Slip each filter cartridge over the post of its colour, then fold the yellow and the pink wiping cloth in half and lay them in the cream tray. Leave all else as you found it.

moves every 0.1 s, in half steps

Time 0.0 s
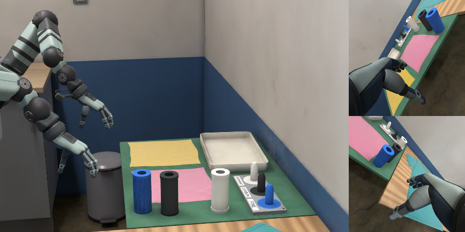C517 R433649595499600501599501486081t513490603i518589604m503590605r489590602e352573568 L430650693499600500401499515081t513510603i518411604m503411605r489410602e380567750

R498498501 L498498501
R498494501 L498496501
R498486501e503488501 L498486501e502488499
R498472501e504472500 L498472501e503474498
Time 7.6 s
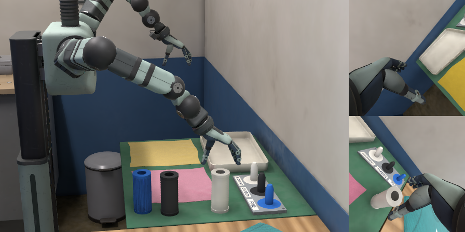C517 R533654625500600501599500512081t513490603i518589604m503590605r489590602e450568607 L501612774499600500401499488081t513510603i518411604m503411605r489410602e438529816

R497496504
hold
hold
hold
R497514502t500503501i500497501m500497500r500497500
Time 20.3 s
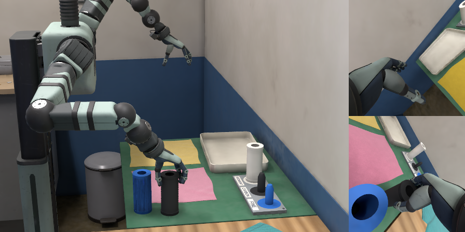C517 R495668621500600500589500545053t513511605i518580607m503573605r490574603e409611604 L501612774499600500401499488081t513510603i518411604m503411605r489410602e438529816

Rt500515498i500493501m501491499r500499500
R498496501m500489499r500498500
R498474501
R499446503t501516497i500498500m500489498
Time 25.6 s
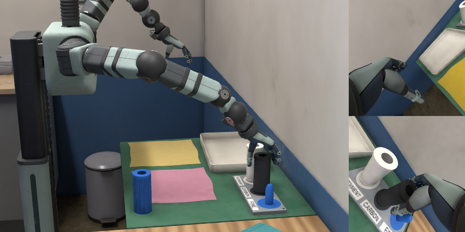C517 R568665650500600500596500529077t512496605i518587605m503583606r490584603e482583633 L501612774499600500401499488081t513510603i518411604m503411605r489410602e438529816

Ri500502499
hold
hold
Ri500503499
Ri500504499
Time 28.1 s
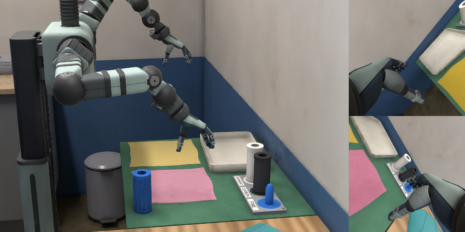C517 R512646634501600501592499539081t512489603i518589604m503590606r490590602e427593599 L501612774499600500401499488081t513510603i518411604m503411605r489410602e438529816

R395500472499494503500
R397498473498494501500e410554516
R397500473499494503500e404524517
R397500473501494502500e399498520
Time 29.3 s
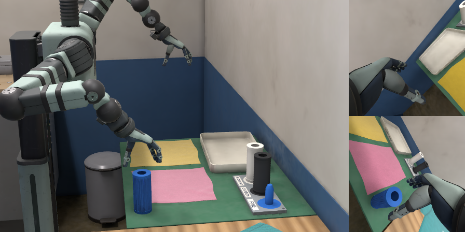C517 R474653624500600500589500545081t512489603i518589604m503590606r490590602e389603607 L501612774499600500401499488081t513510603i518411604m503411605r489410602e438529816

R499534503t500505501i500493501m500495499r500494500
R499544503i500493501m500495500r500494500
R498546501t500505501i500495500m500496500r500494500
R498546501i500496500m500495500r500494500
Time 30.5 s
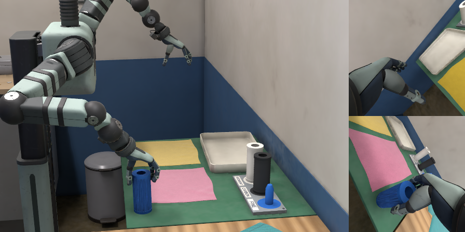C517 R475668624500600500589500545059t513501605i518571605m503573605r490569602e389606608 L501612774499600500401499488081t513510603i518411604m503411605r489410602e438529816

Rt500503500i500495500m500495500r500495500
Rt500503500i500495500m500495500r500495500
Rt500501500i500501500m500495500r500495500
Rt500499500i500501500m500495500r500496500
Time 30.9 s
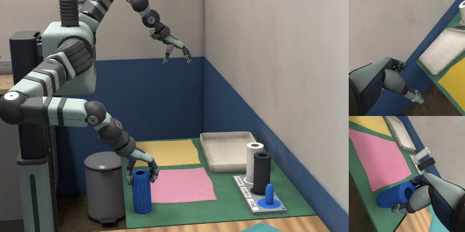C517 R475668624500600500589500545052t513503605i518568606m503567605r490563602e389606608 L501612774499600500401499488081t513510603i518411604m503411605r489410602e438529816

Rt499500500i500499500m500499500r500499500
Rt500508500i500495499m500499499
Rt500515500i500492499m500497499
Rt501519499i500490499m500495499
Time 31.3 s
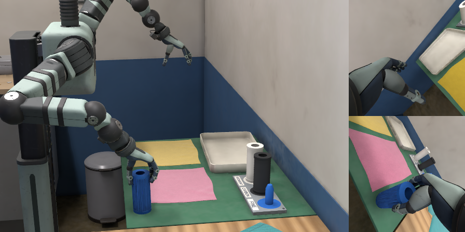C517 R475668624500600500589500545050t512505605i518567605m503567605r490562602e389606608 L501612774499600500401499488081t513510603i518411604m503411605r489410602e438529816

Rt501517499
Rt501517499i499488499m500493499r500499500
hold
hold
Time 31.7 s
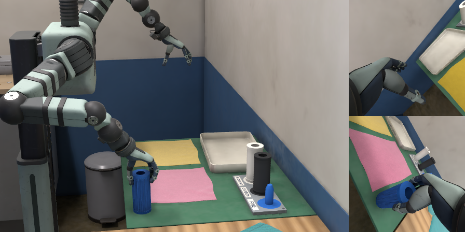C517 R475668624500600500589500545049t513506605i518567606m503566605r490561602e389606608 L501612774499600500401499488081t513510603i518411604m503411605r489410602e438529816

R499466503
R499432503
R504410503e510480490
R513404502
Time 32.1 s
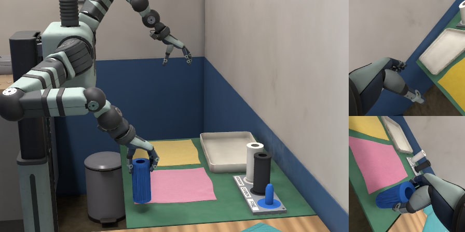C517 R475656624500600500589500545049t513506605i517567606m503566605r490561602e389603607 L501612774499600500401499488081t513510603i518411604m503411605r489410602e438529816

R542416501500506500500
R571436504500514500500
R593462505500518500500
R600484506500518500500
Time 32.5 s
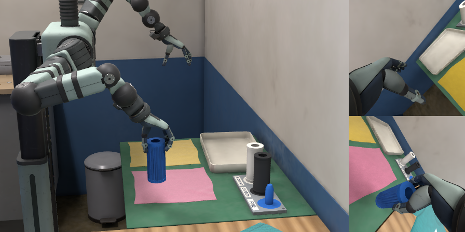C517 R489642625500600500593500537049t513506605i517567606m503566605r490561602e404597601 L501612774499600500401499488081t513510603i518411604m503411605r489410602e438529816

R602494507500518500500
R601494505499518498500
R601496505499518498500
R602496507499518498500
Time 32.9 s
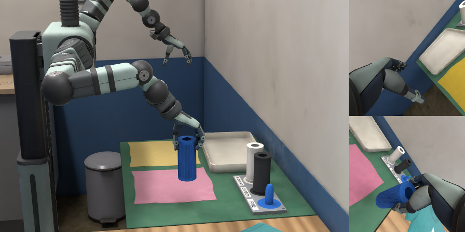C517 R512642625499600500597501525049t513506605i517567606m503566605r490561602e425589599 L501612774499600500401499488081t513510603i518411604m503411605r489410602e438529816

R601498505499518498500
R601498505499518498500
R601498505499516498500
R601496505499514498500
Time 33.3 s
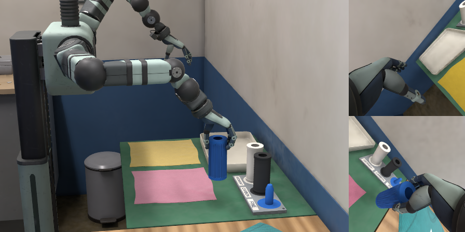C517 R535642626499600500599500512049t513506605i517567606m503566605r490561602e447580604 L501612774499600500401499488081t513510603i518411604m503411605r489410602e438529816

R601496505499514498500
R600496506499516498500
R600496506499516498500
R597500505499514498500
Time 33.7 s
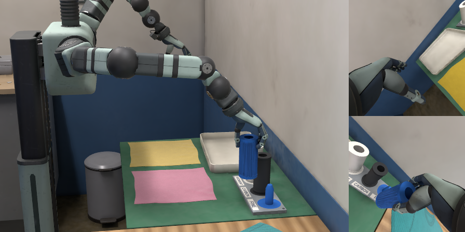C517 R558641627500600500600500501049t513506605i517567606m503566605r490561602e467576617 L501612774499600500401499488081t513510603i518411604m503411605r489410602e438529816

R578510504499510498500
R554516502499508498500
R525512500
hold
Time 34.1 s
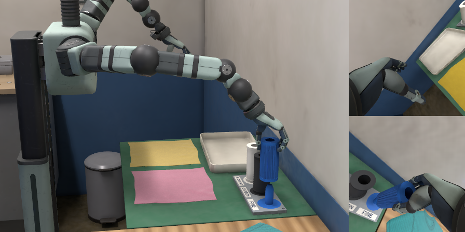C517 R571644628500600500600500495049t513506605i517567606m503566605r490561602e479578629 L501612774499600500401499488081t513510603i518411604m503411605r489410602e438529816

hold
hold
hold
hold
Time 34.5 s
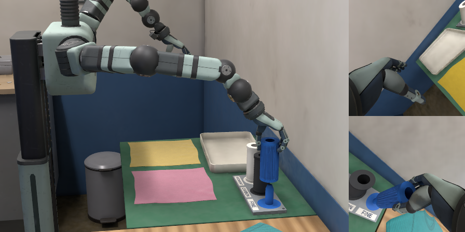C517 R571644627500600500600500494049t513506605i517567606m503566605r490561602e479578629 L501612774499600500401499488081t513510603i518411604m503411605r489410602e438529816

R499508503
R501518502
R501528502
R499536503
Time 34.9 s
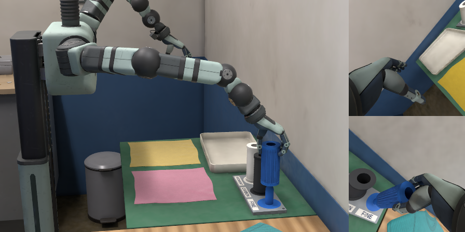C517 R572649628500600500600500494049t513506605i517567606m503566605r490561602e480580630 L501612774499600500401499488081t513510603i518411604m503411605r489410602e438529816

R497540504e509532508
R497542502e508538509
R496544500e507530512
R497542502e506526515
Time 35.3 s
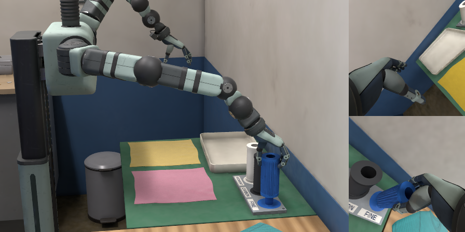C517 R572658628500600500600500494049t513506605i517567606m503566605r490561602e481587632 L501612774499600500401499488081t513510603i518411604m503411605r489410602e438529816

R497536502
R497530504
R497516504
hold
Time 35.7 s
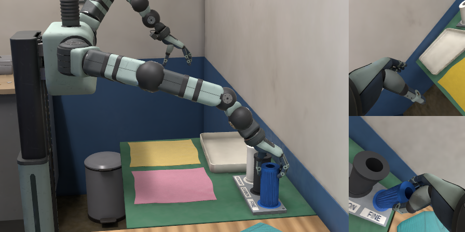C517 R572665628500600500600500495049t513506605i517567606m503566605r490561602e482591633 L501612774499600500401499488081t513510603i518411604m503411605r489410602e438529816

hold
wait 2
Rt500508500i500494499m501497499 Lt500497501i500503501m500503500r500504500
Rt500499500i500499500m500499500 Lt500496501i500505501m500505500r500505500
Ri500501500m500501500r500501500 L498500501t500495501m500505500r500505500
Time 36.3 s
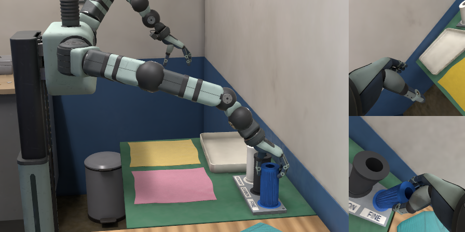C517 R572665628500600500600500494051t513504605i518568606m503566605r490561602e482591633 L501612774499600500401499488080t513507604i518415605m503414605r490414602e438529816

Lt500495500i500505500m500505500r500505500
Rt500501500i500501500m500502500r500502500 Lt500498500i500501500m500501500r500504500
Rt500499500i500501500r500502500 Lt500488501i500506501m500503500
Rt500495500i500506500m500505500r500506500 Lt500498500i500501500m500501500
Rt500492500i500512500m500511500r500512500 Lt500494501i500503500m500502500
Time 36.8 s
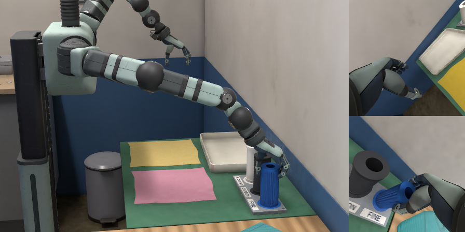C517 R572665628500600500600500495055t513502605i518571606m503569606r490564602e482591633 L501612774499600500401499488067t513498605i518420606m503418605r490418602e438529816

Rt500490500i500513500m500514500r500517501 Lt500504499i500499499
Rt500494500i500508500r500515500
Rt500499500 Lm500501500
Rt500502500
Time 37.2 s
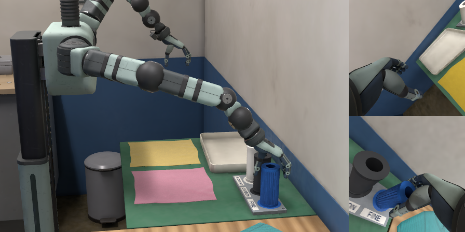C517 R572665628500600500600500495077t512494604i518583606m503583606r490581602e482591633 L501612774499600500401499488070t513502604i518420605m503419605r490418602e438529816

R497496502t500502500m501500500r500502500
hold
R496478500 L509500500
R496450500 L527504499
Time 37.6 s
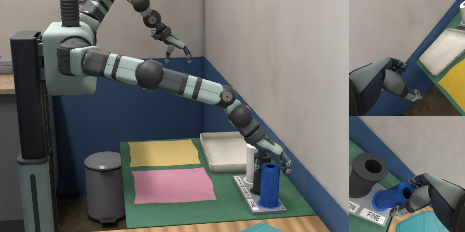C517 R572662628500600500600500495075t513496605i518583606m504583606r490583602e482590633 L503612774499600500401499489070t513502604i518420605m503419605r490418602e438529815

R494426510 L544508496499500503500
R492416527 L558508493
R486432552501498502500 L556508494
R480468582499494503500 L542506497500500500500
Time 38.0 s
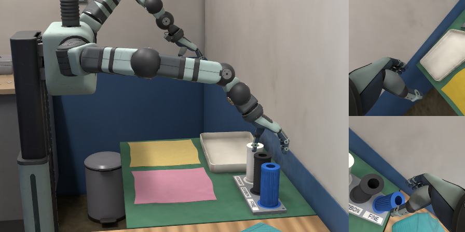C517 R570648636500600500600500496075t512496605i518583606m504583606r490583602e479580629 L515614772497600500401498488070t513502604i518420605m503419605r490418602e446532811

R476496601499494503500e505494509 L529504498
R475506606499494503500e512502516 L524504498498500501500
R475508606501494502500e517504522 L527510499
R476510608501494502500e518504529 L530522497
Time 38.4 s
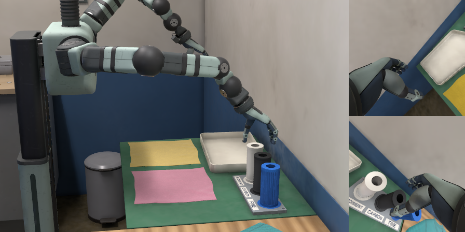C517 R565649658498600500600502500075t513496605i518583606m504583606r490583602e481579631 L521616771497600500401497488070t513502604i518420605m503419605r490418602e451534809

R476514603499494503500e523502537 L533534497500500500500
R478514604499494503500e528506546 L536546495501500502500
R478516604499494503500 L539558496
R477520605502494503500 L544572496498500501500
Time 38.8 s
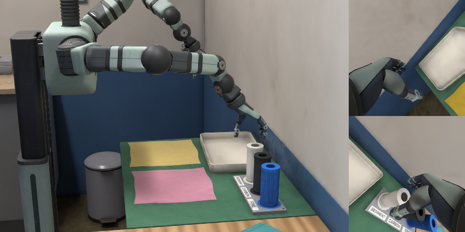C517 R561653681496600499600504505075t513496605i518583606m504583606r490583602e486580640 L530628770495600500401495489070t513502604i518420605m503419605r490419602e459540804

R476520601501494502500 L545582495498500501500
R479520597501494502500 L545588495
R479520592499494503500 L544590493500500500500
R478522588499494503500e520522564 L544592493
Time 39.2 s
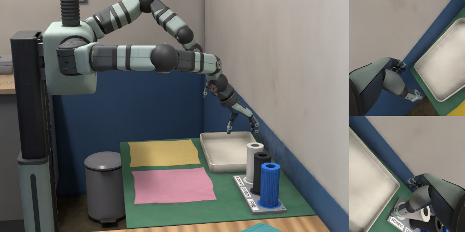C517 R557658702494600499599506509075t513496605i518583606m504583606r490583602e491581652 L541648769494600499401494489070t513502604i518420605m503419605r490419602e471553798

R480520582 L543584494500500500500
R481516573500496500500 L536572495
R486508552500496500500 L523550496500500500500
R491504521 L506520499
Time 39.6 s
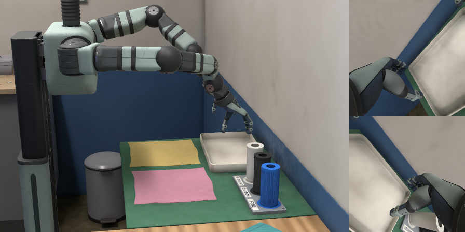C517 R554661716493600499599507512075t513496605i518583606m504583606r490583602e493584663 L548662768493600499401493489070t513502604i518420605m503419605r490419602e477567792

L497502499
R496498497
L497498499
hold
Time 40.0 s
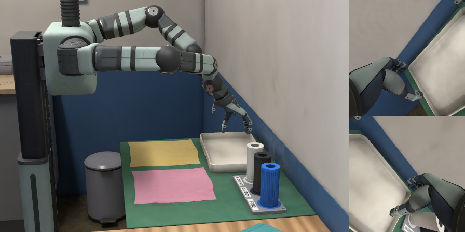C517 R554661715493600499599507512075t513496605i518583606m504583606r490583602e493584663 L548662768493600499401493489070t513502604i518420605m503419605r490419602e477568792

hold
R497500499 L497498502
hold
hold
hold
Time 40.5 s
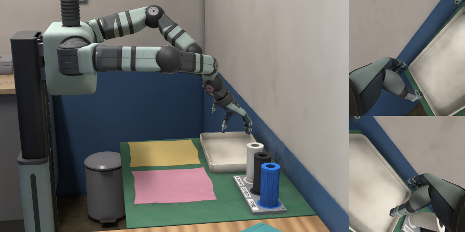C517 R554662715493600499599507512075t513496605i518583606m504583606r490583602e493584663 L548662768493600499401493489070t513502604i518420605m503419605r490419602e477568792

R499498498 B498500500
B491501500
B480502500
B470502501
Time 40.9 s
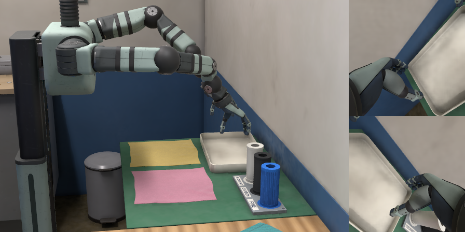C517 R551663715493600499599507512075t513496605i518583606m504583606r490583602e489584663 L545662768493600499401493489070t513502604i518420605m503419605r490419602e473567792

B461502501
B453503501
B445504500
B440505501
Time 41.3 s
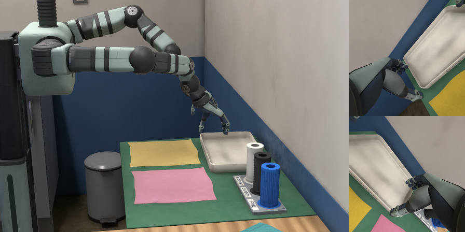C517 R530662714493600499599507512075t513496605i518583606m504583606r490583602e469584662 L523662767493600499401493488070t513502604i518420605m503419605r490419602e453567792

B437505501
B434505501
B433505501
B433505501
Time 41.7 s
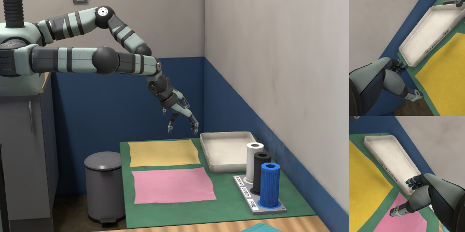C517 R501662714493600499599507512075t513496605i518583606m504583606r490583602e440584661 L495662766493600499401493488070t513502604i518420605m503419605r490419602e424567790

B437504501
R500500500 B439504501
B445504501
B453504500
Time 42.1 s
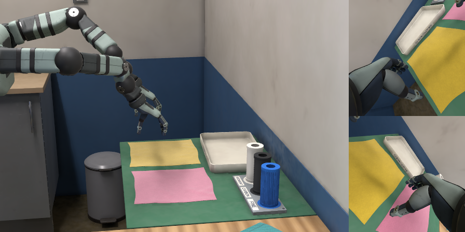C517 R474661713494600499599506513075t513496605i518583606m504583606r490583602e414584660 L468661765494600499401494488070t513502604i518420605m503419605r490419602e398568789

B460503500
B469502501
B479501501
B490501500
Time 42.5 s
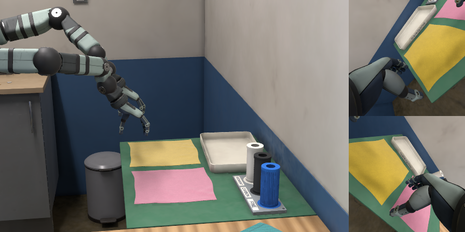C517 R460661712494600499599506513075t513496605i518583606m504583606r490583602e400585660 L453661765494600499401494488070t513502604i518420605m503419605r490419602e384568788

hold
hold
hold
hold
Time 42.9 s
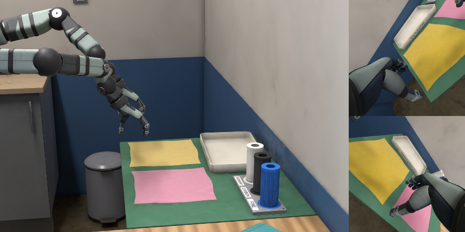C517 R461662712493600499599507513075t513496605i518583606m504583606r490583602e400585660 L454662765493600499401493488070t513502604i518420605m503419605r490419602e383568788

hold
hold
hold
hold
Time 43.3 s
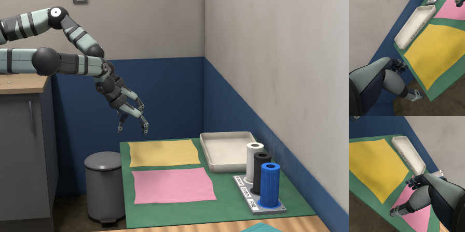C517 R460661712494600499599506513075t513496605i518583606m504583606r490583602e400584659 L453661765493600499401493488070t513502604i518420605m503419605r490419602e383567789

hold
R496502500i500501500 L497502499
R492524502t500502500i500498500m500498500r500498500 L494522501
R489548504t500505501i500499500m500499500 L492548502
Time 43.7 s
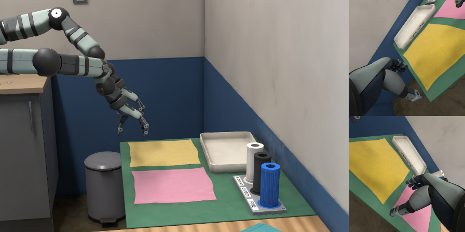C517 R460664712493600499599507513074t513496605i518583606m504582606r490583602e400586660 L453664765493600499401493488070t513502604i518420605m503419605r490419602e383569788

R490564506t500501500i500501500r500499500 L493564504500498500500
R491568508t500501500i500499500m500499500r500499500 L495568503
R491560505t500505501 L494560501
R492548502t500500499i500501500 L494550501
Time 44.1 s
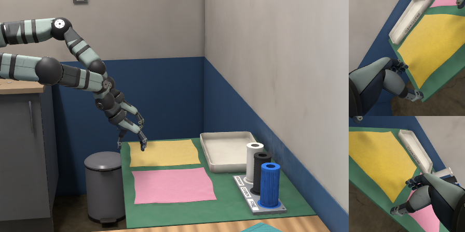C517 R458678714493600499599507513070t513499605i518581606m504581606r490581602e400593663 L452678765493600499401493487070t513502604i518420605m503419605r490419602e385579787

R494544501i500500499 L496544500
R496544500t500502500i500499500m500499500 L496542500
R497538499t500498500i500501499m500500499 L498536501
R497530499i500500499 L498530501
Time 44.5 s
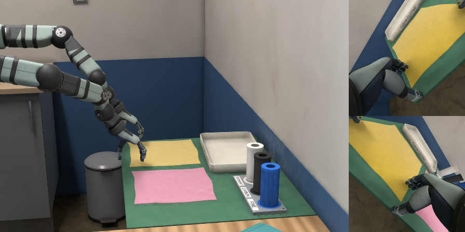C517 R458688714493600499599507513068t513500605i518581606m504580605r490581602e399599665 L452687765493600499401493487070t513502604i518420605m503419605r490419602e386587785

R498514501 L498516501
hold
Rm500500501 L496498500
hold
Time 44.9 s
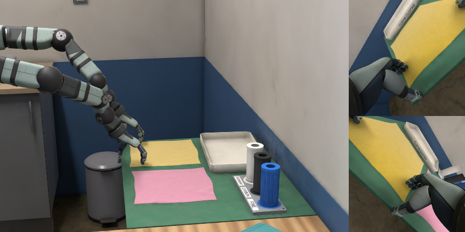C517 R458690714493600499599507513070t513498605i518581605m504581605r490581602e399600666 L452690766493600499401493487070t513502604i518420605m503419605r490419602e386589784

R497498499
hold
hold
L497496499
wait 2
